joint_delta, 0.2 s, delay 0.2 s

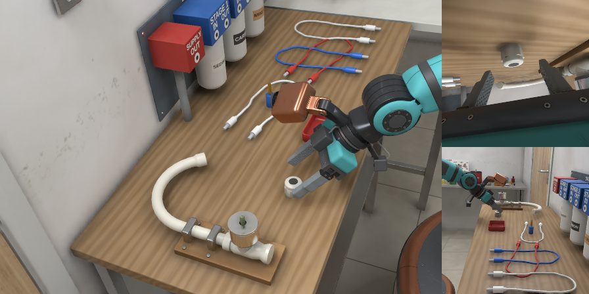R joints -37 -22 139 0 17 0, 457 296 47, 58 43 -69, -60 80 0, 76. Camera 104 885 755, 50 -55 -67, -80 -59 -11

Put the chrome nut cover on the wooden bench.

R456481433484587522500
